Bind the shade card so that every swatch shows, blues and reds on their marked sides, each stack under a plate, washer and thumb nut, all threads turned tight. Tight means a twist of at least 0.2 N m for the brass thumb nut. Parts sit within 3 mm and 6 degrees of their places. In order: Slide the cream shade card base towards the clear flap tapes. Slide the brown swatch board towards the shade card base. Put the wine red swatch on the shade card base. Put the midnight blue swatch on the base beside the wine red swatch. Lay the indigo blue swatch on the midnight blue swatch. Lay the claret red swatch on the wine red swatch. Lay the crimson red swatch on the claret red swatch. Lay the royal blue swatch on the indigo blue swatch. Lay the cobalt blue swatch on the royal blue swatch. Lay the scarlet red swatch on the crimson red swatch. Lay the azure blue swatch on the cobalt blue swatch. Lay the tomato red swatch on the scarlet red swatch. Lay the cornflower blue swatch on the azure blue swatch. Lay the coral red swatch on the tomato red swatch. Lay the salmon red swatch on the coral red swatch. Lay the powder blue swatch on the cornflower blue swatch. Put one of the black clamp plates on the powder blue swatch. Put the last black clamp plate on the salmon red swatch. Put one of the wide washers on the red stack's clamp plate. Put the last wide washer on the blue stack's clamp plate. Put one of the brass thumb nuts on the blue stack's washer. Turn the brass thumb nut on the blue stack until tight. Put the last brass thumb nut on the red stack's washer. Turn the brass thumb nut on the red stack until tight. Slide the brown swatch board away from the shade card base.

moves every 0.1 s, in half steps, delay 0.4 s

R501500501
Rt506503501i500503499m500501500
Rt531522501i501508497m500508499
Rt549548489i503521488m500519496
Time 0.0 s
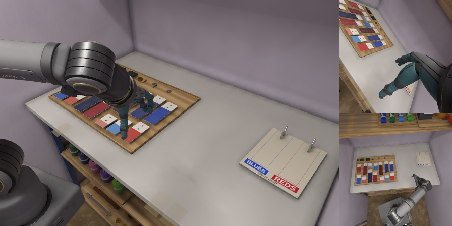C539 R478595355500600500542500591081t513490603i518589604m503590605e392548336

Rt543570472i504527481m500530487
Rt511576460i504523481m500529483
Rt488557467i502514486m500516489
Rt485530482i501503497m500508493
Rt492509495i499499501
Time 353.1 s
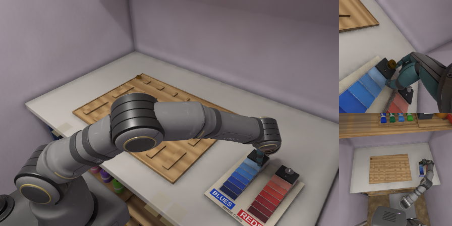C539 R566653377500600500564500577025t512515604i511570605m506536563e483576331

R483502543
R497502542i501502500
R513502538i501505500
R527502530i500507500
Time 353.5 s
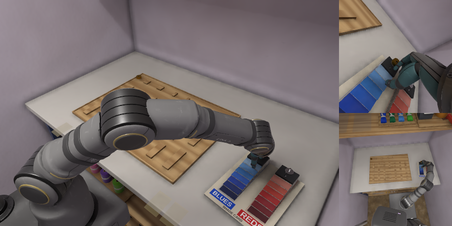C539 R561653376500600500564500577021t512515604i512560605m506536563e480572329

R535502515i500509501
R540502503i499509501
R537500486i499508501
R530500473
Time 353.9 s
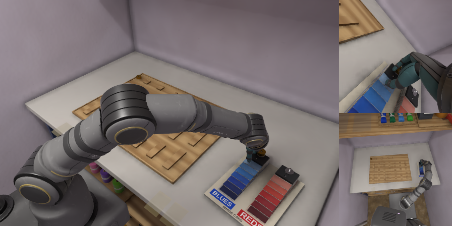C539 R560653382500600500563500577019t512515604i514557604m506536563e480572332

R514500466i498501500
R501500465
R486500466i499497500
R474500475
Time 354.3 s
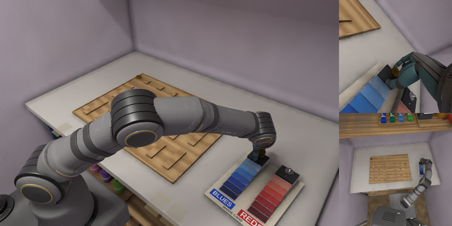C539 R565653382500600500563500577024t512515604i514567606m506536563e483576334

R466498489i500495500
R460500503i501494500
R465500519i502494500
R468500533i502494499
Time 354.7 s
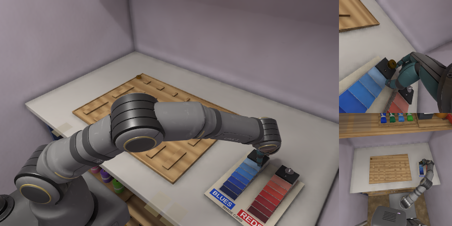C539 R566653377500600500564500577025t512515604i511569605m506536563e483576331

R483500543
R499502544i501502500
R514502537i501505501
R527502530i500507501
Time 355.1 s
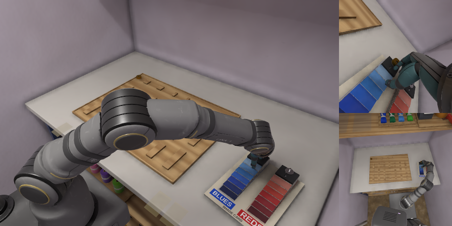C539 R561653376500600500564500577021t512515604i512561605m506536563e480572329

R535502515i500508501
R538500504i499508501
R535500501i499507501
R528500506i498505501
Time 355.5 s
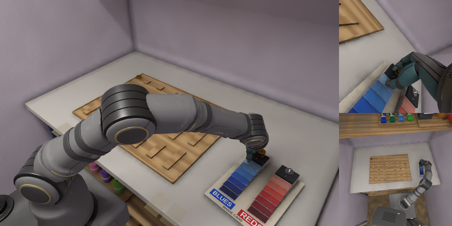C539 R560653382500600500563500577019t512515604i514558604m506536563e480572332

R517500508i498501500
Ri499498500
Ri500496499
hold
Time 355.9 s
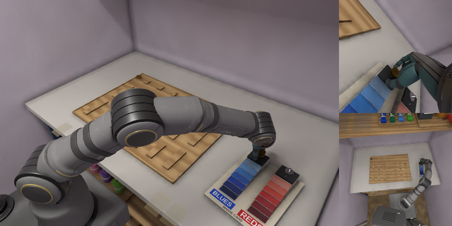C539 R565653383500600500563500577023t512515604i514566606m506536563e483576334

hold
R497500497
R494500492
R498500482
R504500473
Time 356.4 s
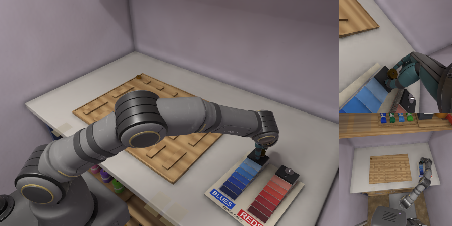C539 R567653384500600500563500577022t512515604i512564605m506536563e484578335

R505500466
R498500462
R486500466
R474500475i500497500
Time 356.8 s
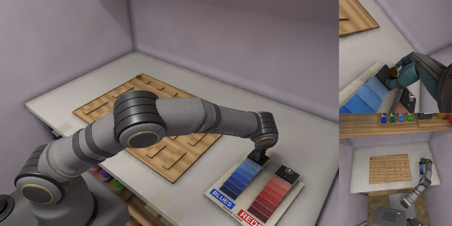C539 R566654382500600500563500577022t512515604i513564605m506536563e484577335

R465500487
R462500502500500500500i501494500
R463500517
R468500533i502494500
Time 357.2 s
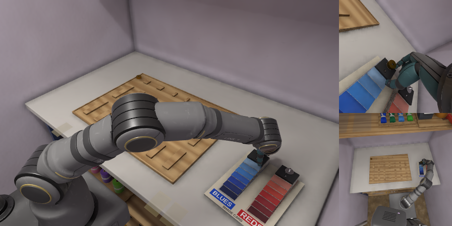C539 R566654377500600500564500577024t512515604i512567605m506536563e484577332

R480502543i502499501
R497504545i502504501
R514504540i501507502
R527502530i500509501
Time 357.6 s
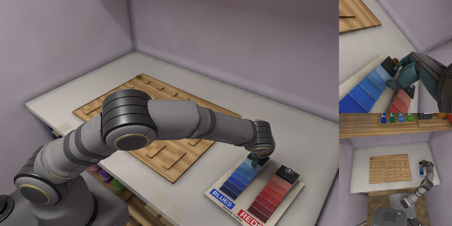C539 R561653376501600500564499576020t512515604i512559605m506536563e481573329

R535502515i499510501
R538500501i499509500
R535500484i499507500
R527500473i498503500
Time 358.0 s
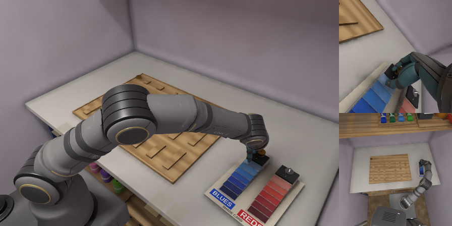C539 R560654382500600500564500577019t512515604i515557605m506536563e480572332

R513498467i499498500
R500498466i499497500
R486500469i500497499
R476500473i500496499
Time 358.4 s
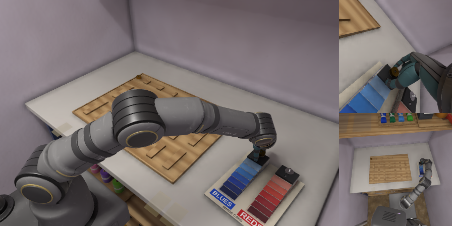C539 R566654382500600500564500577024t512515604i514567606m506536563e483576334

R472500478i500496499
R474500480i501494500
R499498490i502494500
R524498504i502495500
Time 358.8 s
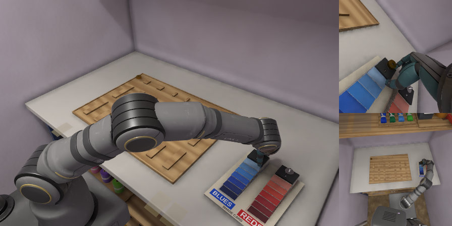C539 R566654377500600500564500577024t512515604i512567605m506536563e484576332

R540498525
R537498542i500501500
R517498554i500502500
R497498557500494500500
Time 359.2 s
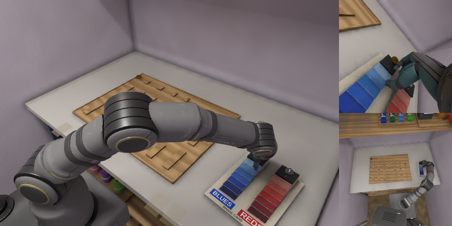C539 R563654374500600500564500577022t512515604i513562605m506536563e481574329

R490498544500466500500i500502500
R490500527500432500500
R499500510500408500500
R501500501501400499500
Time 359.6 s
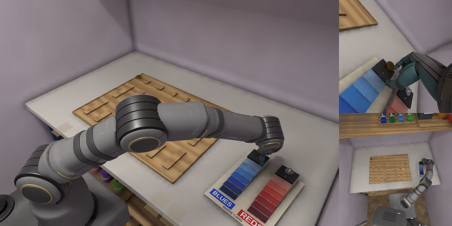C539 R568654380500600500564500577022t512515604i513562605m506536563e485578333

R501500499501420499500
R500500497500450500500
R499500496
hold
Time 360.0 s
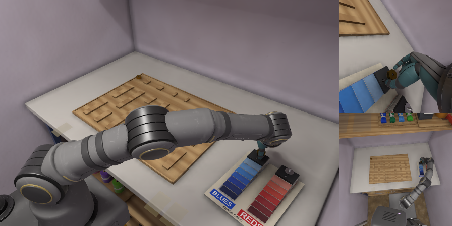C539 R567653385500600500534500594022t512515604i513564605m506536563e488585334

hold
hold
hold
hold
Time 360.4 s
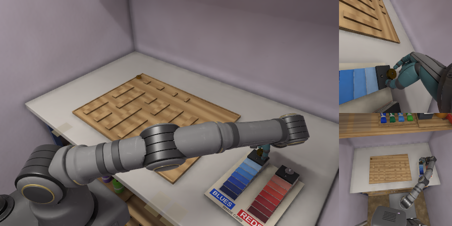C539 R567654384500600500506500600022t512515604i513564605m506536563e493599338

hold
Rt501505500i500496500
R497498500
Rt500504500
Rt500503500i500496500
Rt500503500
Ri500497500
Rt500499500i500501500
Rt501508498i501493498m500500499
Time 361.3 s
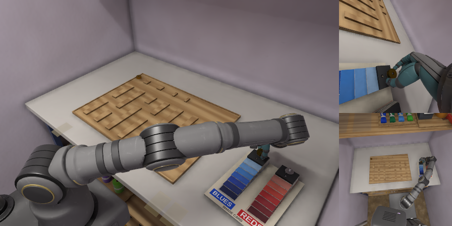C539 R567653384500600500506500600016t513519604i513560605m506536563e493598338

Rt502521493i503480493m500500497
Rt504533485i505469485
Rt504533485i505469485m500500497
R500498500500502500500m500500497
R501498501500516500500t503533485
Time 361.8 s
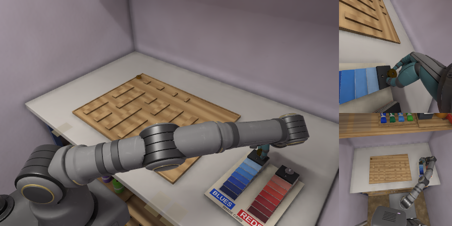C539 R567653384500600500506500600013t513521604i513557605m506536562e493598338

R501498501500530500500t503530487i505472487m500500497
R500498500500542500500t503527490i504476490
R500500500500548500500t502522492i503481493m500500497
R500500500500550500500t501518494i502485495
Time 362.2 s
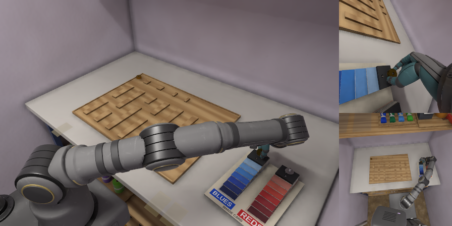C539 R567653384500600500506500600009t513523604i513554604m506536559e493598337

R500500500500550500500t501514496i501489496m500500498
R500500500501550499500t501511497i501491497m500501498
R500500500501552499500t502510498i502492498
R500500500500552500500t502513497i502490497
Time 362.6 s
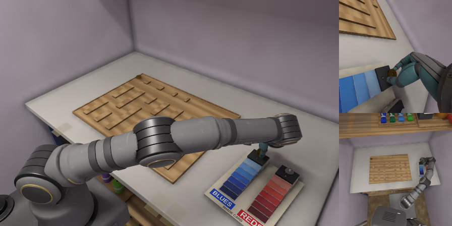C539 R567653384500600500524500597010t513523604i513554605m506536556e491590334

R500500500500552500500t503518495i502486496
R500500500500550500500t503521493i502482493
R500500500500550500500
R500500500500550500500t504522493i503481493
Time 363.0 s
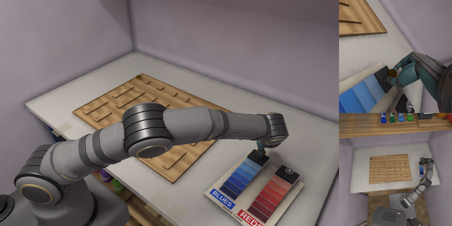C539 R567653384500600500550500587011t512522604i513555605m506537553e487582333

R500500500500550500500t503521493
R500500500500550500500i503482494
R500500503500550500500
R500500503499550501500t505519494
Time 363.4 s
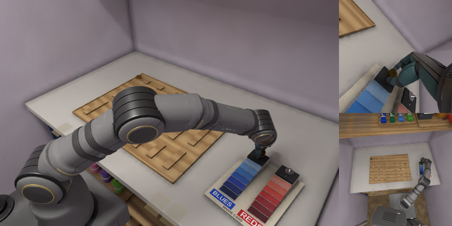C539 R567653384500600500572500570010t512523604i513554604m506537553e483576337

R501500501497550500500
R500500500499552499500i501483494
R500500500499552499500t506518495i501484495
R500500500500552500500t505517495i501485495
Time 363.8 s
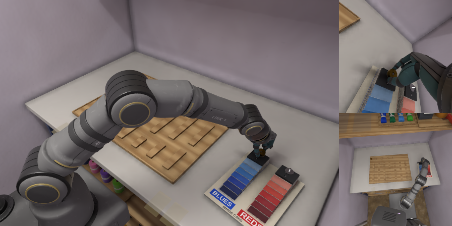C539 R567654384500600501588500548010t511523604i515555605m506537553e479572345

R500500500500550500500t505516495
R501500501500550500500t504515496i501486496
R500500503500550500500t504513496i501488496
R500500503500552500500
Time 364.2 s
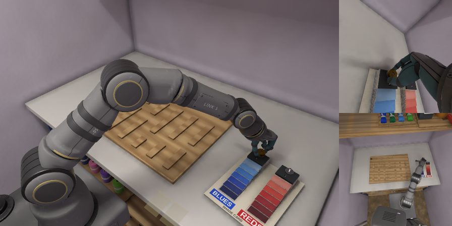C539 R567653384500600500597500522010t512523604i514555605m506537553e474571356

R499500501499552499500t503512497i502489497
R499500501499552499500
R499500501499548499500t503514496i502486496
R500500503500536500500t503515496
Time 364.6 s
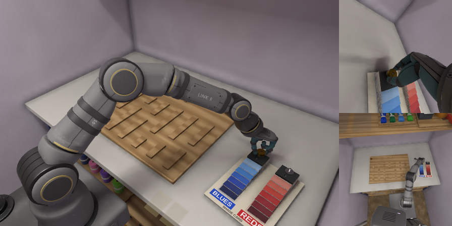C539 R567653384500600500600500495011t513523604i513555605m506537553e471574367

hold
Rt504514496i502486496
hold
Rt504512497i502488497
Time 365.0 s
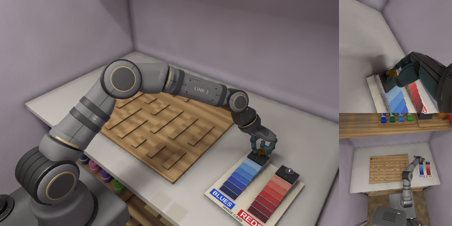C539 R567653384500600500595500468011t513523604i513556605m506537553e468580375

hold
Rt502506499i501494499
Rt500499500i500499500
Ri500501500
R500500500t501498500i500501500
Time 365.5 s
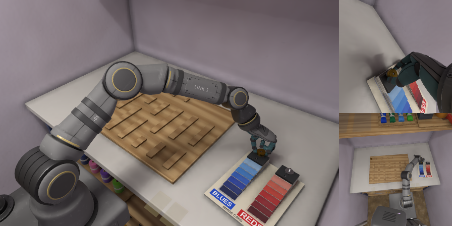C539 R567653384500600500592500460012t512523604i513557606m506537553e468582376

Rt501498500i500502500
Rt500497500i500502500
Rt500494500i500506499m500499504
Ri500505500m500500505
Ri500503500m500500505
Rm499500505
R501500499500480500500m499500505
R501500499500446500500
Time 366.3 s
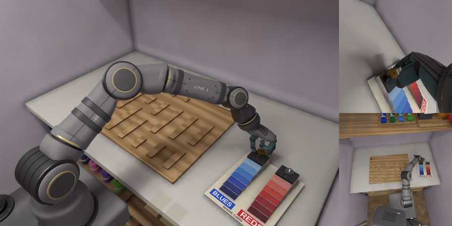C539 R566653384500600500592500460017t512519604i513560605m506537553e468582376

R500502497499414501500m500500502
R500500497500394500500
R500500500500384500500
R500498500501382499500t500499500
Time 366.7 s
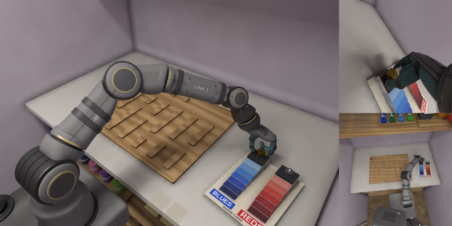C539 R567653384500600500592500461022t512516604i513563605m505537560e468582376

R501496501501380499500
R503494500501380499500
R504494499504380499500t497498501
R504494499504380499500
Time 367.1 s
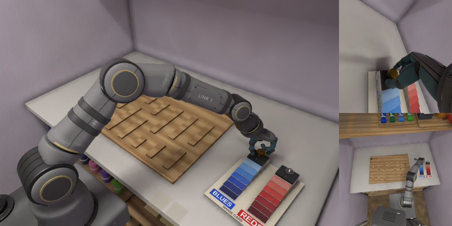C539 R566654384499600500600501510022t514516604i513563605m505537562e473573362

R503494497504382499500
R503496497504386499500t500501500
R501498496503402500500
R501500496503434500500
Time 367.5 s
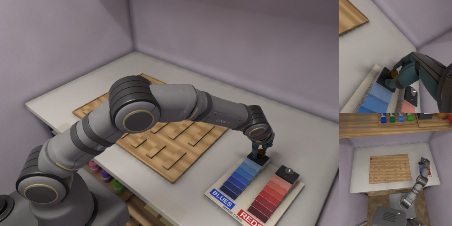C539 R566654385499600498574502567022t513515604i513563605m505537562e482575340

hold
R499500499
hold
hold
